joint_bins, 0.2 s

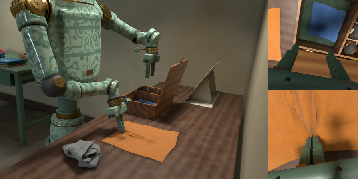R joints 29 10 -79 89 38 -96 105, 340 1 20, 35 0 -94, 3 -100 1, 2. L joints 39 64 -47 126 108 -118 93, 341 297 240, 1 -1 -100, -1 100 -1, 61. Torso joints 481. Base. Camera 822 -898 516, -42 87 -28, 89 45 7

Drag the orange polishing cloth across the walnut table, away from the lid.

127 128 128 130 127 127 129 2 127 129 128 130 128 129 129 141 128 124 128 128
